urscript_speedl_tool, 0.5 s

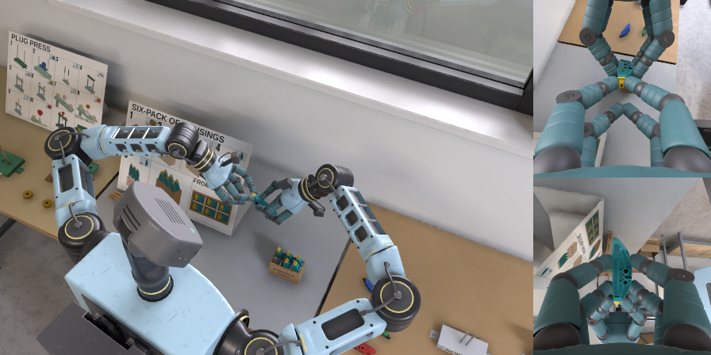R 20 1027 762, -69 71 17, -24 0 -97, 16, tips 18 -16 130, 19 15 130, -19 14 131, -19 -18 131. L -31 1010 781, 69 70 -20, -25 -2 -97, 3, tips 19 9 131, 19 -10 131, -19 -4 131, -19 7 130. Base. Camera 1290, 2 77 64, 100 -2 0

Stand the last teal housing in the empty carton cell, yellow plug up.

speedl(in_tool([0.008, 0.000, -0.056, 0.00, 0.05, 0.00]), a=5) # right
rq_move(187) # right
set_thumb([0.000, -0.030, 0.005]) # right
set_index([0.000, 0.039, 0.009]) # right
set_middle([0.000, 0.049, 0.010]) # right
set_ring([0.000, -0.041, 0.009]) # right
speedl(in_tool([-0.022, 0.002, 0.001, 0.00, -0.03, -0.05]), a=5) # left
rq_move(255) # left
set_thumb([0.000, 0.000, 0.000]) # left
set_index([0.000, 0.000, 0.000]) # left
set_middle([0.000, 0.000, 0.000]) # left
set_ring([0.000, 0.000, 0.000]) # left
set_base([0.000, 0.000, 0.000])
